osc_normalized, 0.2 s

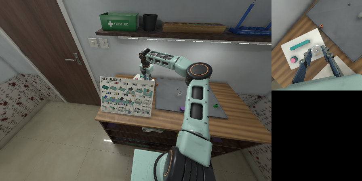R 677 122 146, 24 -14 -96, -53 -85 -1, 41. Base. Camera -2 145 690, 69 9 -72, 13 -99 0

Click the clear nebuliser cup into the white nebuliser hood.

[-0.001, 0.000, -0.054, 0.000, 0.000, 0.000, 0.55, 0.000, 0.000, 0.000]
